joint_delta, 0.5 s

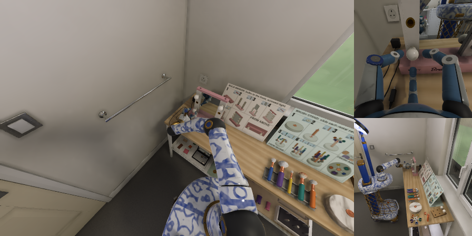R joints -20 83 42 79 36 -93 79, 655 310 99, 95 -27 -14, -30 -78 -54, 46, tips 0 -31 147, 27 15 146, -27 16 147. Torso joints 557. Base. Head 22 50. Camera 12 180 797, 60 24 -77, 38 -93 0

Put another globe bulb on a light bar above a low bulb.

R516413500725564384538499t500500500i500500500m500500500 T513 B500500500
